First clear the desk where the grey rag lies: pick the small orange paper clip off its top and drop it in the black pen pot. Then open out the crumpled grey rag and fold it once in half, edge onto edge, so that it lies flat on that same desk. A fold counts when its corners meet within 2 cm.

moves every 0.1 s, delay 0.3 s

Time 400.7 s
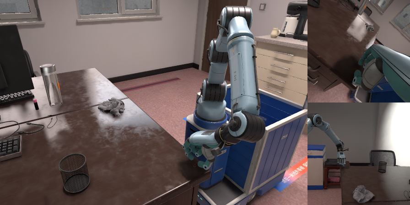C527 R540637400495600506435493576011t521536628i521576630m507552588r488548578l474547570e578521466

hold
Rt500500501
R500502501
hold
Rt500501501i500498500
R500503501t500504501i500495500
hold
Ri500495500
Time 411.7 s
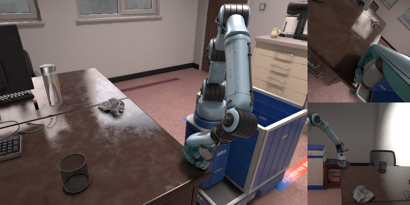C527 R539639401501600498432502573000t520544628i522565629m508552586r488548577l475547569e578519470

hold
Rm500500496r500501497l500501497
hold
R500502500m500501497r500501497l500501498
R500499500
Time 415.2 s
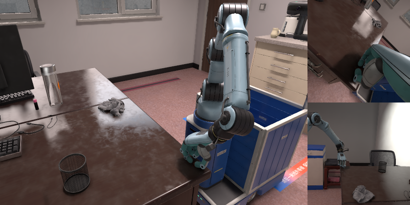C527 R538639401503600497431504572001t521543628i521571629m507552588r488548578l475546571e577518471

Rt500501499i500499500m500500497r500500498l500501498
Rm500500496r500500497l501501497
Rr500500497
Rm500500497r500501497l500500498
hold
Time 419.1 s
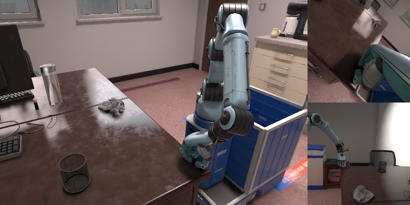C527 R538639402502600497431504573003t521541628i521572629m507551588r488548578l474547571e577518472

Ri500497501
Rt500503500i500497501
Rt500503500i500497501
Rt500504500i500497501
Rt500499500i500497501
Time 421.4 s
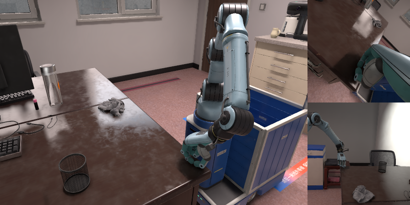C527 R539639402503600496431505572000t521545628i523565628m508552583r488549574l474548567e577518472

R500492500m500500499
hold
Rl501500500
hold
hold
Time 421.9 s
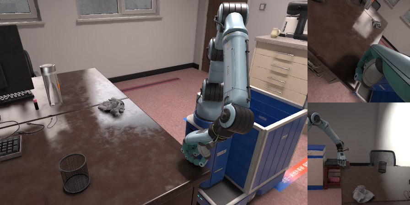C527 R539637402503600497431505572000t521547627i523564629m508552582r488549573l474548566e577517473

R500501501501500501500m500500501
R500502501502500502500t500496501i499504501m500500503r500500502l500499502
R500505501t500493501i499508501m500499504
R500506500t500492501i499509501m500499504r500500502l500500502
R500507500m500500503r500500502l500500502
R501507500t500497500r500500502l500500502
R501507500m500501501r500500502
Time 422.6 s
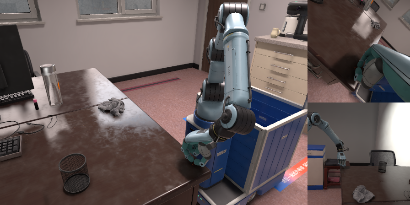C527 R538638402501600498431502572001t521542628i522570630m508551586r489549575l475547568e577518471

R500508500r500499502l501499501
R500508500
Ri499500502
Ri499501501
Rt501502500i500500501m500500498r499500498l500501499
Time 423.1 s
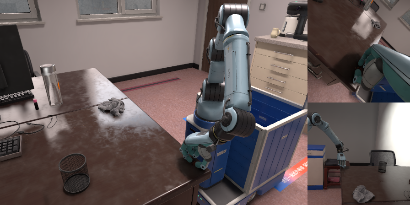C527 R538640402501600498431502573007t521538628i521573628m508552588r489548578l475546571e577519471

Rm500500497r500500497l500501498
Rt500502500i500499501m500500496r500500497l500500497
Rt500502500i500498501m500500496r500500496l500500497
Rm500500496l501501497
R501507500t500502500m500500496r500500497l501501497
Rm500500496r500501497l501501497
Rr500501497
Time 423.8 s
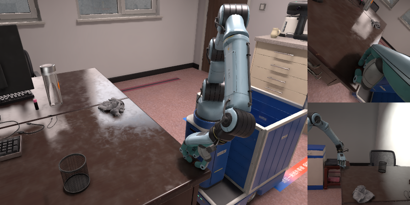C527 R538640402501600498431502573004t521541627i521573627m508552582r488548573l475547566e577519471

Rm500501498l500501498
Ri500498501m500501498r499501498
Rt500502499i500497500
Rt501504498i501495499r500502499l500500499
Rt501504499i501495500m500500499r500502498
Rl500501498
Rt500503500i500497502m500501498
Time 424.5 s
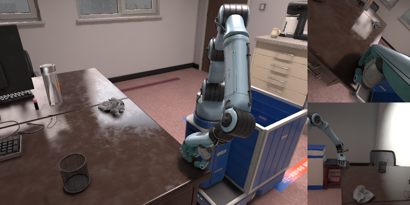C527 R538640402501600498431502573002t521543626i522571626m508553577r488549569l474549563e577519470

hold
Rt500503500i500498502r500501499
Ri500498501
Rt500503499i500497501
Rt500503499
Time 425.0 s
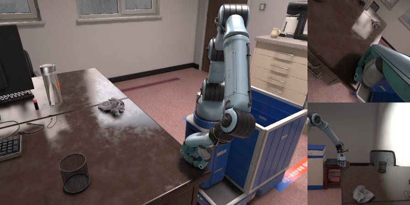C527 R538640402501600498431502573000t521547625i523566626m508554574r488551567l474550561e577519470

Rt500504499
hold
R500504501501500500500i500499502
R500500501t500501500i499501502m500500502r500499502l501499502
R500496501t500495502i499506504m500498508r500499505l501499504
R500494500501500500500t499491502i498509504m500496510r500496508l501496507
R500493500t500492502i499509503m499499509r500498509l501498508
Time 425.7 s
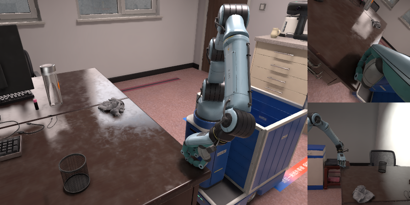C527 R538640402501600498431502572000t521548625i523563625m508554574r488551567l474550561e577519470

Ri499505501m499501506l500499505
Ri500501500m500500503r500500503l500500502
Rm500500502l500500501
hold
hold
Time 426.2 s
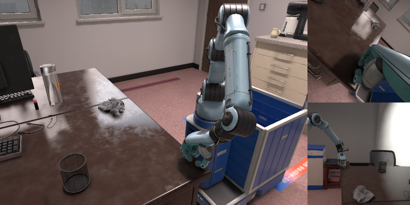C527 R538638402501600499431501573006t521539628i521574630m507552587r488548578l475547570e577519471

hold
R499500502500498500500
R497501503500496500500
R497504504500496500500
R498506502
R499506501
hold
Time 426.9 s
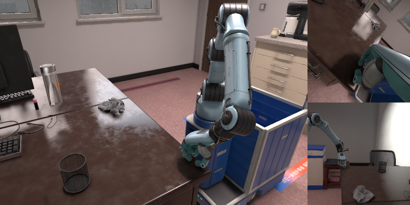C527 R538638403501600500429501570006t521539628i521573630m507551588r489548578l475547571e577518472

R500502500
hold
Ri500500501
Rt500501500
Rt500504500i500496501
hold
Rt500504500i500496501
Rt500499500i500500501
Rt500500499i500499500m500500498r500500499l500500499
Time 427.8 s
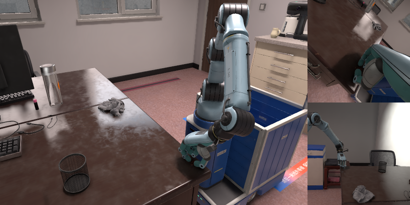C527 R537639403501600499428501570002t521541628i522571629m507551588r489548578l475547571e577518472

Ri500499500m500500497r500500497l500500497
Rt500501500m500500497
Rm500500497r500501497l501501498
Rl501501498
Ri500499500m500501498
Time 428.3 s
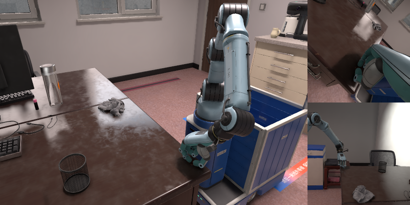C527 R537639403501600500428501570000t521543627i522569629m507551585r489548575l474547568e577518472

Rr499500499
Rt500501500
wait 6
Rt500499500i500500501m500500501r500500501l500500501
hold
Rm500500502r500500501
Rr500500501l501499501
hold
Rm500500501r500500501
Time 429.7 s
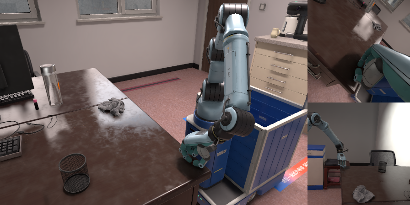C527 R537639403501600500428501570000t521543627i522568629m507552584r488548575l475547568e577518472

Rl500500501
hold
Rm500500501
R500501500
R500500500
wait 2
R500499500
R500498500
R500496500
R500494500
R500492500
Rt500502501i500497501m500500503r500500503l501500502
R500496500t499504501i500496501
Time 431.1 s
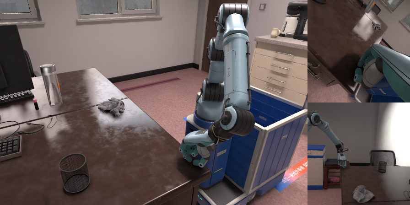C527 R537638403501600500428501570000t521543627i522569629m508552585r488548576l474547569e577518472

Rt500504500i501495500
Rt500504500i501495499
Rt500501500i500499499
Ri500499499m500500499r500500499
Rt500500499l500500499
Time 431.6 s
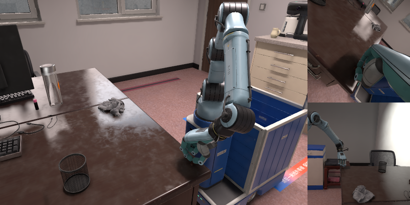C527 R537637403501600500428501570000t521547628i523563630m508552588r488548579l475547571e577517473

Rm500500498r500500498
R500501500501500501500t500499500i499500500m500500499r500500499
R500503500501499502500t500496500i499505500m500500501r500500501
R501505500502499502500t500493500i499508500l500500501
R501506500t500493500i499508500
R500506500
R500506500
R500505500
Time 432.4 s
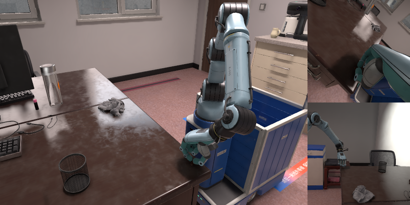C527 R537638403499600501428499569001t520542628i522569629m508552588r488548578l474547570e578518471

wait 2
Rt500501501
Rt500505501i500497501
Ri500496501
Rt500504500i500496500
Rt500500499i500499499
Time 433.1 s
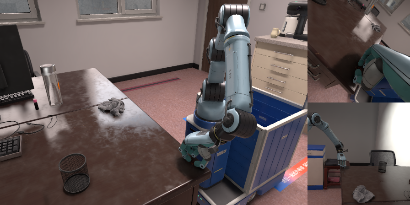C527 R537639403499600501428498569005t520540628i521572629m508552588r488548578l474547571e578519471

Rt500500499i500499499m500500498r500500498l501500498
Ri500499500m500500496r500500496l501500497
hold
Rm500500497r500500497l500501498
Rt500501500
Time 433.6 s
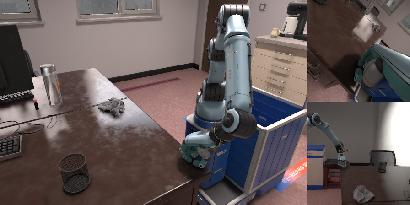C527 R537640403499600501428498569000t520544627i522568628m508552587r488548577l475547570e578519471

Rr500501499
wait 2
R500500500
R500498500l501500499
R500495500
R500493500m500500499
R500490500i500499500
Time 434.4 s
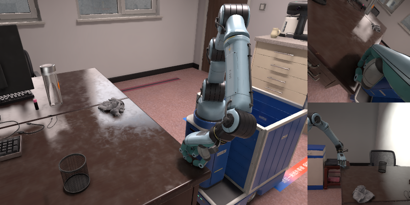C527 R537639403499600502428498569000t520545627i522567629m508552583r488549574l475548567e578519471

R500490500t500500501i500499501m499500506r500499505l500499505
R500491500t500501500i500499500m499500505r500499504l500499504
Rt500499501i500500501m500500505r500499504l500499504
Rt500500501l500500501
hold
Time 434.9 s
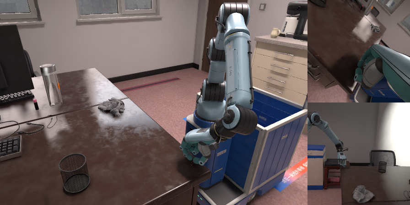C527 R537636403499600501428498569000t520545627i522567630m507552587r488548577l475547570e578518472

hold
R500501500502500498500
R500501500505500496500t500496500i499504500
R500502500508500494500t500495500i499505500
R500503500511501492500
R500503500511501492500
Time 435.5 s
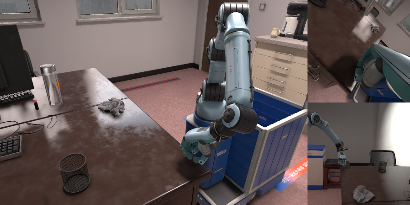C527 R538635403501600504428498569000t520544628i522568630m508552589r488548579l475547571e577518471

R499503499509501493500
R500504500505500496500
R500506500
R501508501
R500508501
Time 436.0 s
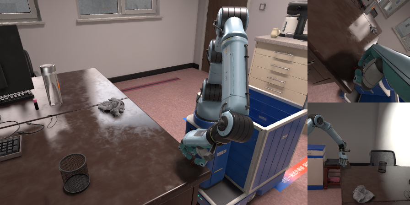C527 R538637403511598517428496569004t520540628i521572630m508552589r488548579l475547571e574522465

R500505500i500500499
R500503500
Rt500499500
Ri500501500
Rt501499501
Rt501501501i500499501
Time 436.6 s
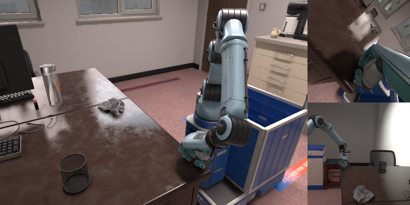C527 R538639404511598518428496569005t520540627i521572629m508552589r488548579l475547571e574523464

Rt500504501i500496501
hold
Rt500504500i500495500
Rt501503500i501495500
Rt501503500
Rt500503500i500496501
Rt501500499i500499500m500500499r500500499
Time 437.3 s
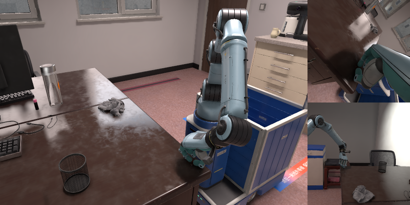C527 R538639404511598518428496569000t520545628i522567629m508552589r488547579l475547571e574523464

Rt501501499i500499499m500500497r500501497l500500497
Rt501502499i501498499m500500496r500500496l501500497
Ri500498500m500500496l501500497
Rm500500496r500501497l500501498
hold
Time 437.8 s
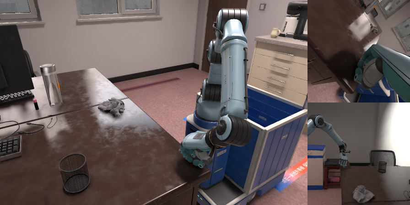C527 R538639404511598518428496569000t521545628i522566629m508552586r489548576l475547568e574523464

hold
R501500500
R501498500
R500495500
R500493500m500500499r499500499l501500499
R500491500t500502499i500498499
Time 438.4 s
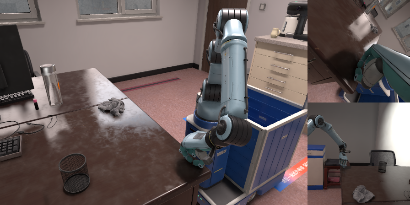C527 R538639404511598518428496569000t521545628i522566629m508552582r489549573l474548566e574522464

R500490500
R500492500
Ri500499500
hold
Rt500501500
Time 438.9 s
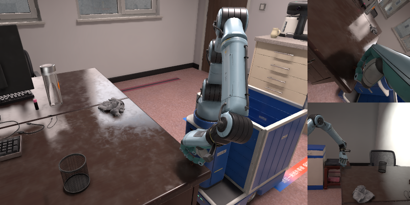C527 R538636403511598518428496569000t521547627i522564629m508552581r488549572l475548566e575521465

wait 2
R500501500499500503500t500499500i500501500m500500502r500500501l500500501
R500502500497499507500t500495500i500505500m499500505r500500502l501499503
R501503500495499511500t500493501i499507501m499500506r500500502l500499505
R501503500494499514500i499506501m500500505r500500502l501499503
R501504500494499513500r500500502l500500502
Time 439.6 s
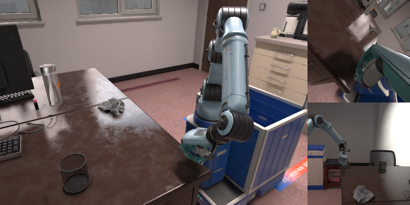C527 R538635403508598516428494569000t521546627i522565629m508551583r488549573l475547567e575521465

R501504500496499510500r500500502
R500506500498499506500r500500502
R500508500r500500502
R500509501
R500509501r500499501
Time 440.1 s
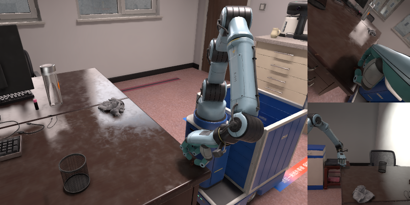C527 R537637403491599509428487568003t521540628i521571630m508551588r488548577l474547571e579521467

R500506500
R500506500500500500500
hold
Rt500498502i500500499
hold
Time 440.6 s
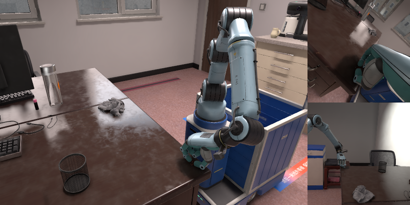C527 R538639403491599509428487568002t520542626i522571629m508551588r488547578l474547571e579522466

Rt500499503i500498500
Rt500502502i500496500
Ri500495500
R499504502t501502502i501495500
Rt500502502i500495501
Ri500495500
Rt500502501i500501500
Rt500503501
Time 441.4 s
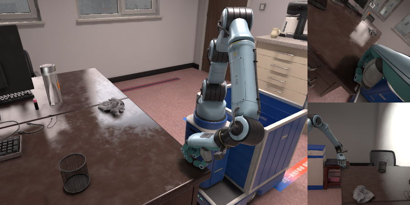C527 R537639403490599509428487568000t521545627i522565630m508551588r488547578l474547571e579521466

hold
Rt500502501
Rt501502501
Rt500499500i500498499
Rt501500500i500497499m500500497r500501497l501500497
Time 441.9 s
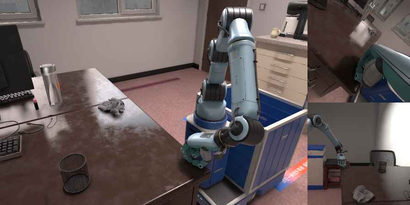C527 R537639403490599509428487568000t520549627i522567630m508551588r488547578l474547571e579522466

Rm500500496r500500496
Rm500500496l501501497
Rm500500496r500500497l500501497
hold
Rm500500497r500501497l500501497
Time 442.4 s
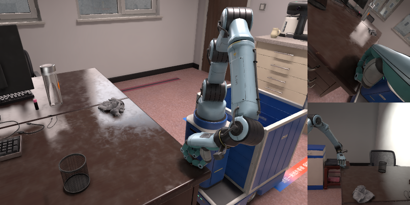C527 R537639403490599509428487568000t521548626i522566629m508552584r488548575l475547568e579522466

hold
R500500500t500498501i500500499m499500500r500500501l501500500
R500497500500500499500t500494502i500503500m500499504r500500504l500499502
R500496501497500497500t500492502i499505501m500498505r500500505l501497504
R499496501495500494500t500493502i499505501m500499504r500501504l501498504
R499498501495500495500m500500503r500500503
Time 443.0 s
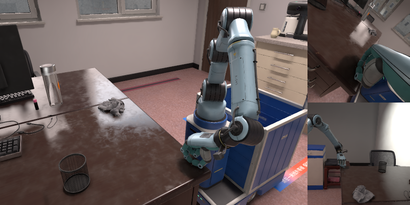C527 R537639403490599509428487568000t521548626i522566629m507552581r488548572l475548565e579521466

R499501501t500499500l500500502
R500503500m500501502
R500504500r500500501l500501501
R500504500m500501501l500501501
hold
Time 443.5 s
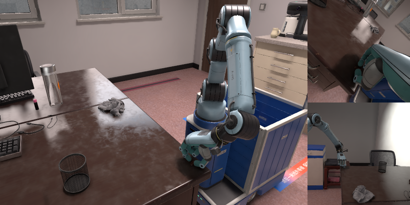C527 R537639403496600504428494569003t521540628i521572630m508550587r489548578l475546570e578520470

hold
Rt500502501i500497500
Rt500504501i501495501
hold
Rt500503500i500495500
R500504500t500503500i500495500
Rt500499500i500499500
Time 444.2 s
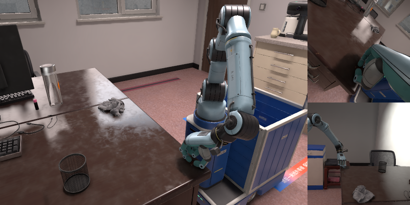C527 R537639403496600504428495569000t521543628i522568630m508551588r489548579l475547571e578520469

Rt501501499i501498499m500500498r500500498l500500498
Rm500500496r500500496l501500497
Ri500497499
R500503500m500500496r500500496l501501497
hold
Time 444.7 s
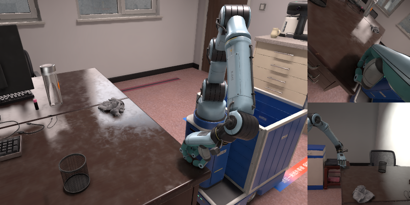C527 R537639403496600504428494569000t521544627i522566629m508551587r489548578l474547570e578520469

Rm500501497r499501497l500501498
hold
hold
R500500500
R500497500
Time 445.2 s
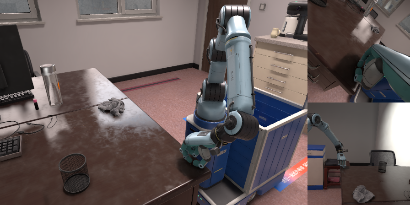C527 R537639403496600504428495569000t520544627i522566629m508552581r488549572l475548565e578520469

R500493500
R500490500t500503499m500500499r500501499l500500499
R500488500
R500489500
hold
R500497500
